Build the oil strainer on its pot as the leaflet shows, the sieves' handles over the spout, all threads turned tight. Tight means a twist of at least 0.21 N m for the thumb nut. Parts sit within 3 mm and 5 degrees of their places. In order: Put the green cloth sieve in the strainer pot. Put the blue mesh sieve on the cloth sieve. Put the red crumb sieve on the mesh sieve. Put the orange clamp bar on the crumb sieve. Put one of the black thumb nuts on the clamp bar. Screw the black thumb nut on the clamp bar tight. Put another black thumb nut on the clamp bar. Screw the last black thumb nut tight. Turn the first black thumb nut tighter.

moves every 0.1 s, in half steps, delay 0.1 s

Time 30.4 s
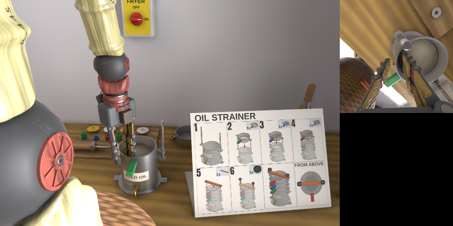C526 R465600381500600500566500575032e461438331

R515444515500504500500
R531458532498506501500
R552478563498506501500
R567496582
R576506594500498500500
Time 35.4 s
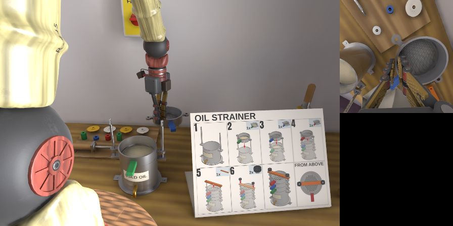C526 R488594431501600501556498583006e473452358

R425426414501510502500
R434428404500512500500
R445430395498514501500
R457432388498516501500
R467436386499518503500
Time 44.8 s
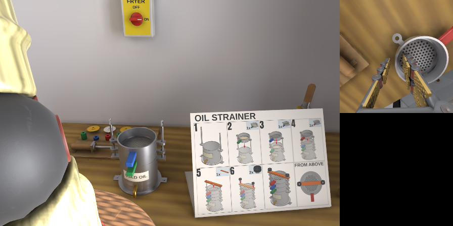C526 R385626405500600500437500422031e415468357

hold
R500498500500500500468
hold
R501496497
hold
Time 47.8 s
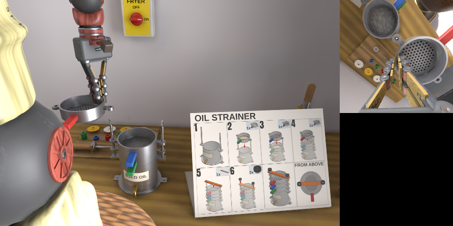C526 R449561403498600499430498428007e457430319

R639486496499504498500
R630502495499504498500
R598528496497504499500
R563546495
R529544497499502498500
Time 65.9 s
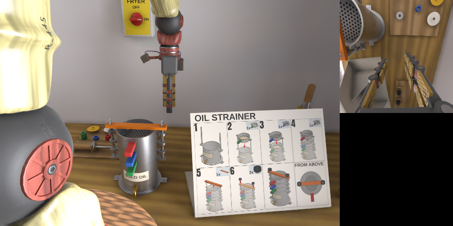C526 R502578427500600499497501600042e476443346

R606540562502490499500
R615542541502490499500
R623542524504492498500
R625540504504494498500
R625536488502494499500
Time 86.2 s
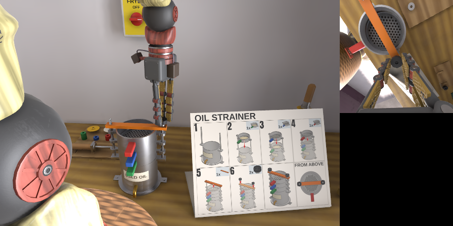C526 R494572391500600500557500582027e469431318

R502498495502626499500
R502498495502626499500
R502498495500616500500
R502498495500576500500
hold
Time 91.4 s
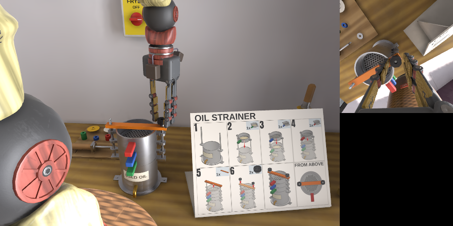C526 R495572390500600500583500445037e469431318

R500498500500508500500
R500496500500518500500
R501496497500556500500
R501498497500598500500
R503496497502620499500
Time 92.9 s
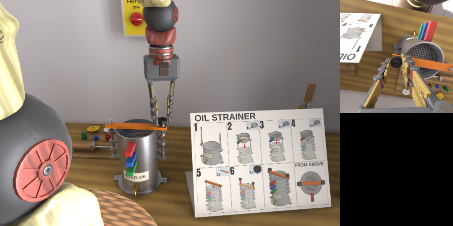C526 R495572391500600500400500496027e469431318

R500496496500624500500
R500496496500626500500
R500496496502626499500
R501496497502624499500
R501496497500624500500
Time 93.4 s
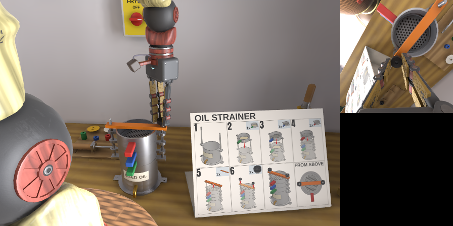C526 R495572391500600500443500582027e469431318

R501496497500624500500
R501496497500626500500
R501496497502626499500
R501496497502624499500
R501496497502624499500
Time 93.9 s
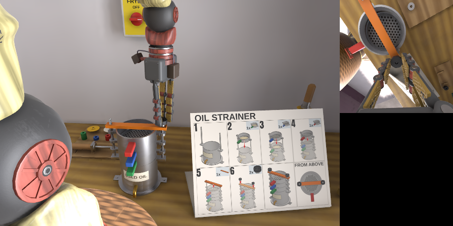C526 R494572391500600500558500582027e469431318

R503496497502624499500
R504496498502626499500
R504496498500618500500
R504496498499576498500
hold
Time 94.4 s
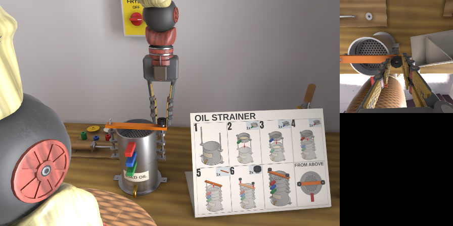C526 R494572391500600500600500497027e469431318

hold
hold
R501498497500500500500
hold
hold
hold
R501498497500500500500
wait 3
R503498497500498500510
R503496497500496500500
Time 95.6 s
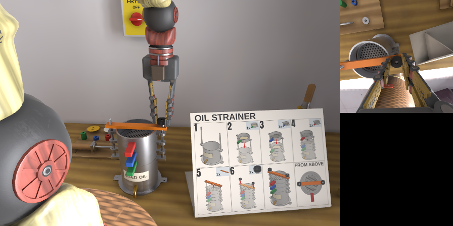C526 R494572391500600500599500483027e469431319

R503496497502492499500
R503496497502480499500
R503496497500442500500
R502498499500402500500
R502498499500380500500
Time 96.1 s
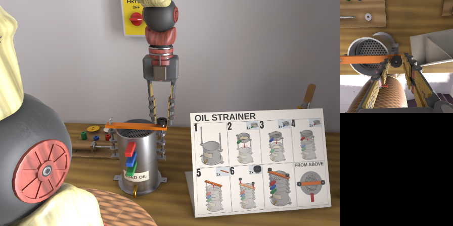C526 R495572390500600500600500503037e469431318

R501498497500376500500
R501496497500376500500
R501496497500376500500
R501496497500376500500
R501498497500374500500
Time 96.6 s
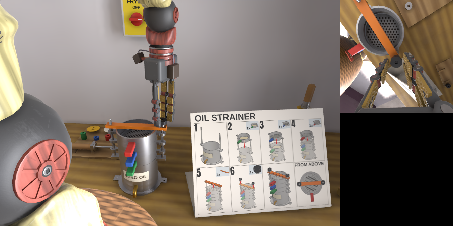C526 R495572391500600500553500585037e469431318

R501498497500374500500
R501498497500376500500
R501496497500376500500
R501496497500376500500
R501498497499376498500
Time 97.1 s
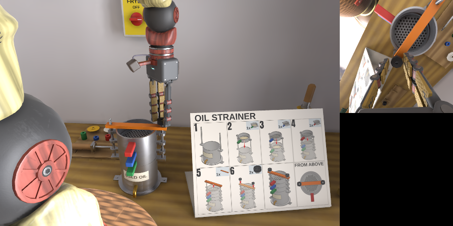C526 R495572391500600500438500578037e469431318

R501498497499376498500
R499498498498374501500
R500496500498374501500
R502498499500376500500
R501498497500376500500
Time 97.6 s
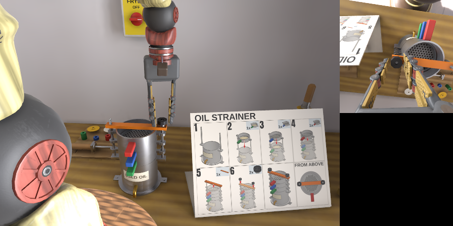C526 R495572391500600500401500490037e469431319

R500496496500376500500
R501496497500376500500
R501496497500376500500
R501498497500374500500
R499498498500374500500
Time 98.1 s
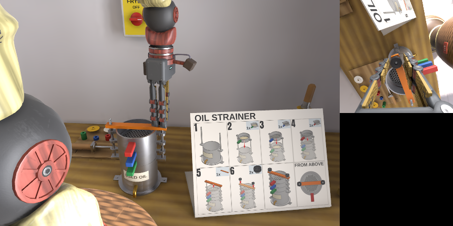C526 R495572391500600500476500403037e469431318

R501498497500376500500
R501496497500376500500
R501496497500384500500
R501496497500424500500
R501498497
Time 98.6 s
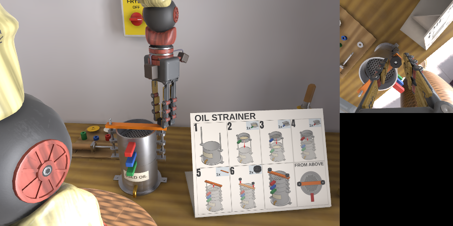C526 R495572391500600500575500434037e469431318

hold
R499498498500500500500
R499496498500500500484
R501496497500502500500
R501498497500504500500
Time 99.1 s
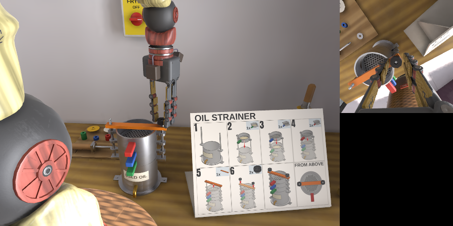C526 R495572391500600500584500445037e469431318

R501498497500508500500
R501498497500518500500
R503496497500558500500
R503496497500598500500
R503496497500620500493
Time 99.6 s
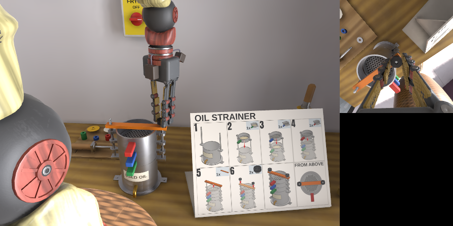C526 R494572391500600500571500430027e469431319

R503496497502624499500
R503496497502626499500
R503496497502626499500
R503496497500626500500
R503496497502626499500
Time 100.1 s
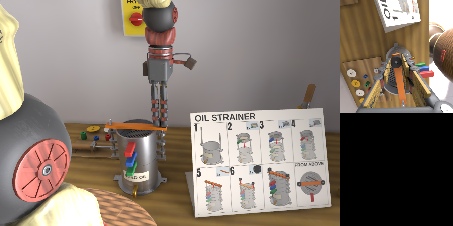C526 R494572391500600500471500404027e469431319

R503496497502626499500
R503496497502626499500
R503496497502626499500
R502496495500626500500
R502496495500626500500
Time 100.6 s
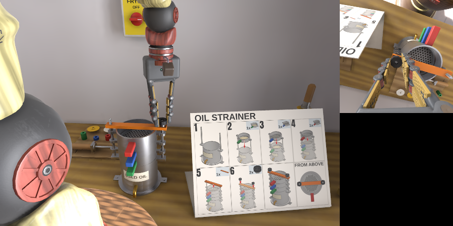C526 R494572391500600500401500483027e469431319

R502496495500626500500
R502496495500626500500
R502496495500626500500
R502496495500626500500
R502496495500626500500
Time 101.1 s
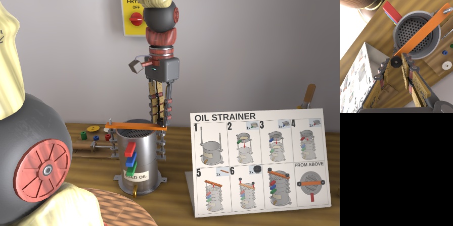C526 R495572391500600500433500574027e469431318

R500496496499626498500
R500496496499626498500
R501496497500626500500
R501496497500626500500
R501496497502626499500
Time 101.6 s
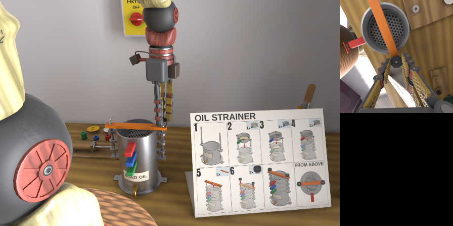C526 R495572391500600500537500593027e469431319

R501498497502626499500
R501498497502626499500
R501498497502616499500
R501496497500574500500
R503496497500530500500
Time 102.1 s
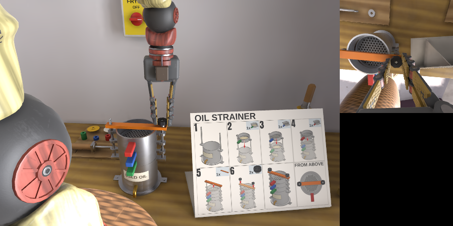C526 R494573391500600500600500498027e469431319

hold
hold
R503496497500500500515
hold
hold
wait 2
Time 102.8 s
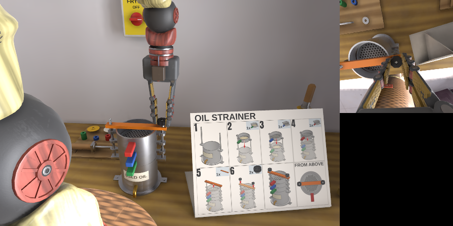C526 R494573391500600500599500484027e469431319

hold
R500498500
hold
R499494498
R501468497
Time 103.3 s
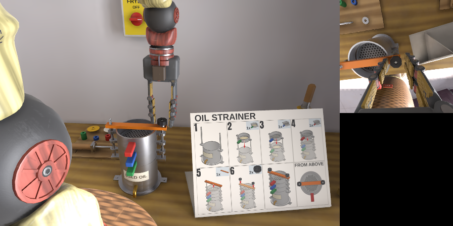C526 R495572391500600500599500484042e469431319

R506440500500496500500
R524422516502484499500
R543426536500470500500
R571452561498452501500
R594488578498440501500
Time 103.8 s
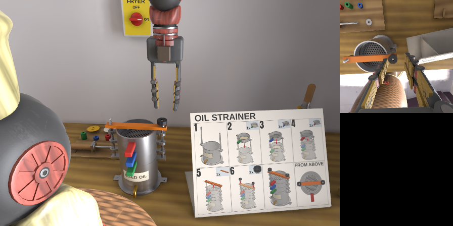C526 R497560393500600501600500492042e468429314

R608518581498434501500
R610532575500432500500
R608544565502432499500
R608550556503432497500
R612552550503432497500
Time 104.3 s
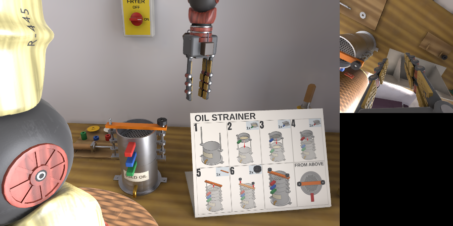C526 R522561412499600499589502545042e483438335

R616554544502434499500
R619556535502434499500
R619558526501434497500
R620556517501434497500
R621558510501434497500
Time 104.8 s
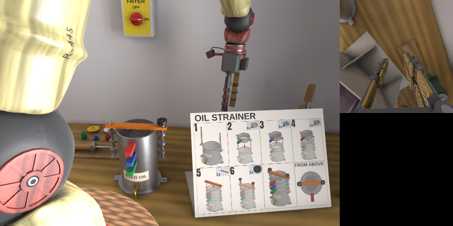C526 R555577425499600499544501590042e502454351

R620562502502432499500
R617568499502436499500
R608578494501454497500
R599588493503474497500
R581600492
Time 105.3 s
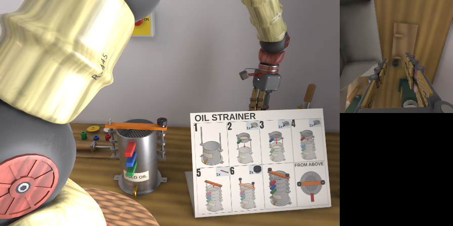C526 R586594426499600499491501600042e522475358

R563604491501502497500
R536590493
R514568496
R499534498
hold
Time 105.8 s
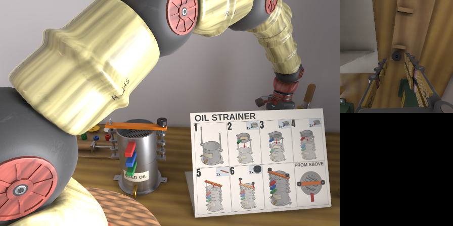C526 R600616425499600499489501599042e533496362

hold
hold
R497500499
hold
R496498500
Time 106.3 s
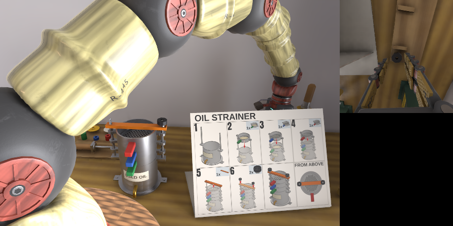C526 R600619425500600500489500599042e533497362

hold
R496496500
hold
hold
hold
R497510497
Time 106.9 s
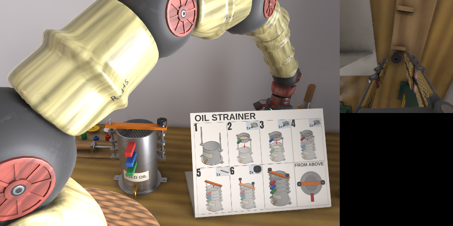C526 R600619425500600500489500599042e533497362

R497524497
R495532498
R498522501
R497510499
hold
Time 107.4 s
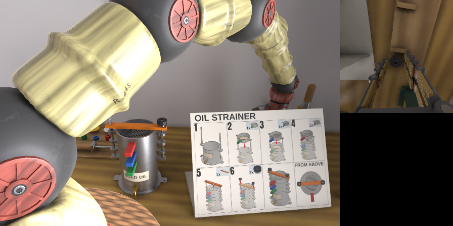C526 R600625425500600500489500599042e534501363

hold
hold
hold
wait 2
R497494497
hold
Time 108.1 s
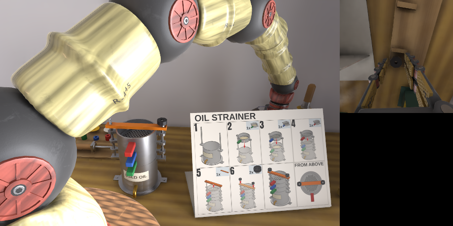C526 R599625425500600500489500599042e534501363

hold
R499496498
R499496498502500499460
R497496499502500499460
R497496497500500500460
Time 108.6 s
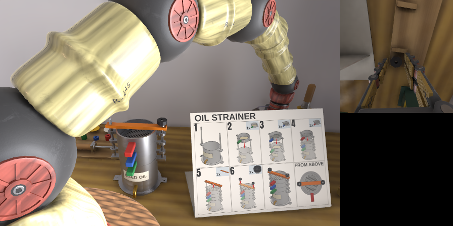C526 R600625425500600500489500599042e534501363

hold
hold
R497494499500500500460
R497494499
hold
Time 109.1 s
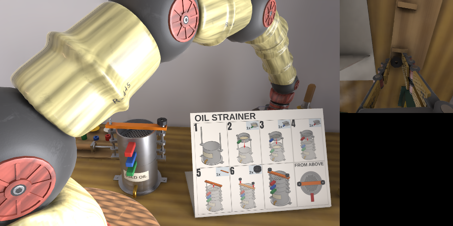C526 R599625425500600500489500599028e534501363

hold
hold
R495480498
R491452499500498500500
R468422502502480499500
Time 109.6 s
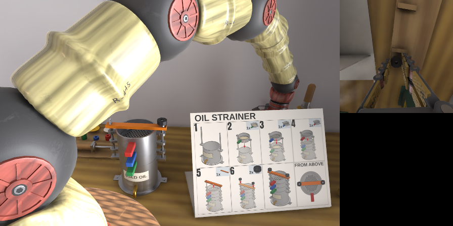C526 R599625425500600500489500599027e534500363

R434408504500454500500
R399410503497428499500
R380422505498406501500
R373434503498394501500
R373442502497390503500
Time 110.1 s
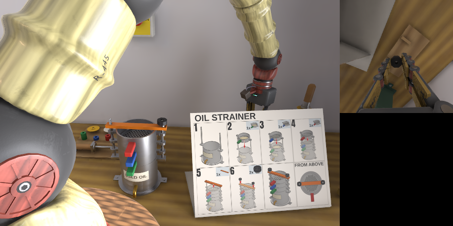C526 R581604426501600501445500583027e521477360

R369446499497390503500
R368450497499388503500
R366450491498388501500
R365450488498388501500
R364450481496386502500
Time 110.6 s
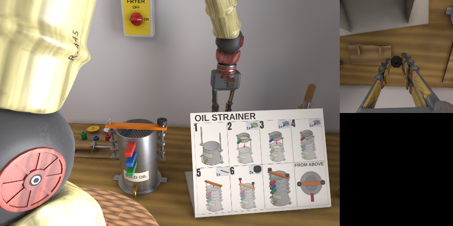C526 R545590426501600501400501490027e501458355

R369450477497386503500
R370450470499386503500
R372452465499386503500
R374452458498386501500
R377452454496386502500
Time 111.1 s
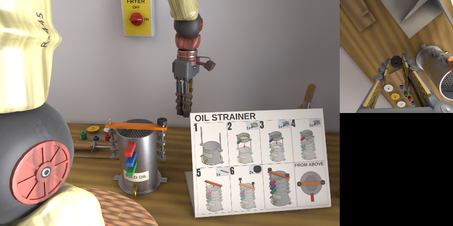C526 R511578419501600501456501410027e481444344

R379452449496386502500
R382452446497386503500
R385452442497384503500
R386454440499384503500
R389456438499388503500
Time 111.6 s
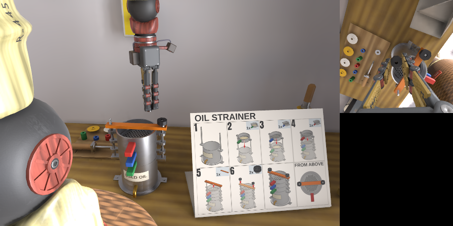C526 R483567408501600500544500410027e466433327

R390458435496394502500
R401466440496412502500
R418478450497442503500
R447494466497468503500
R478508483
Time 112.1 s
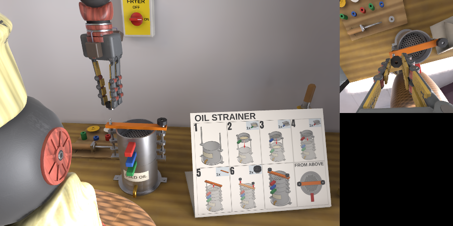C526 R455558392501600500596499473027e458427308

R496514495
R502506499501500502500
hold
hold
hold
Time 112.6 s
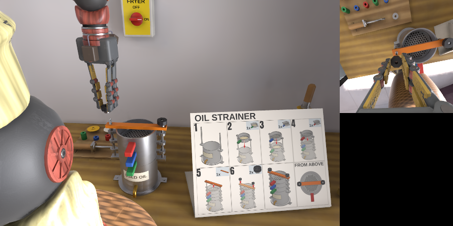C526 R454561391500600500597500476027e458427308

R501498497
hold
R506500498
hold
hold
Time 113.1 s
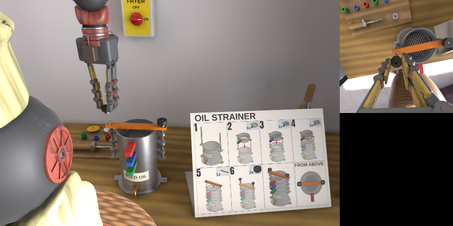C526 R454561391500600500597500476027e458428308

hold
R503504501
R503510507
R504516509
R504514509
R503514503
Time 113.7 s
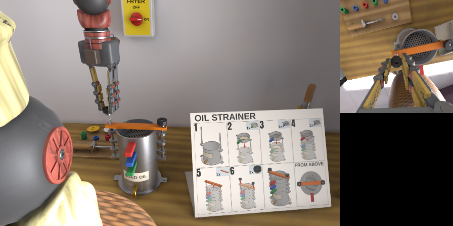C526 R454563392500600500597500476027e458428311

R502512499
R501510497
R501508497
R501508497
R501506497
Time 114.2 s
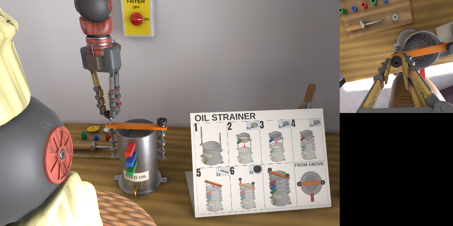C526 R454567394500600500597500476027e458429314

R501504497
hold
hold
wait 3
R503494497
hold
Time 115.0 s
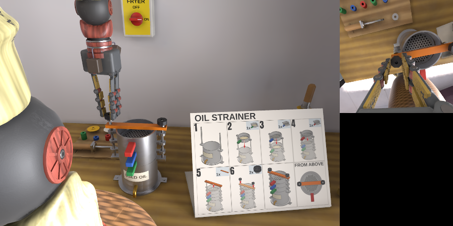C526 R454569394500600500597500476027e458430315

hold
hold
R501502497500502500500
R501506497500504500500
R501510497500508500500
R502508499500518500500
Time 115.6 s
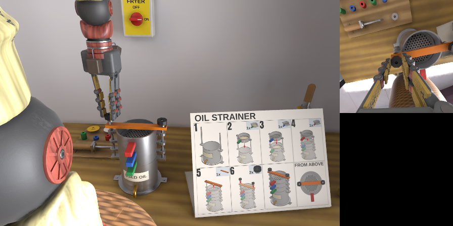C526 R455569393500600500597500475027e458430315

R502504499500556500500
R503500497500596500500
R504498498502620499500
R504498498502624499500
R504498498502624499500
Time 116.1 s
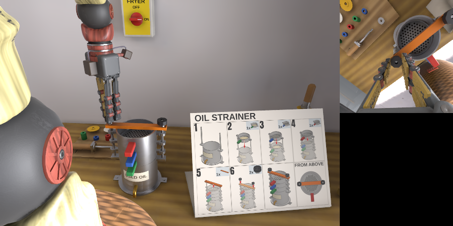C526 R455571394500600500565500424027e458430317

R504498498502624499500
R504498498502624499500
R504498498502624499500
R504498498502622499500
R504498498502622499500
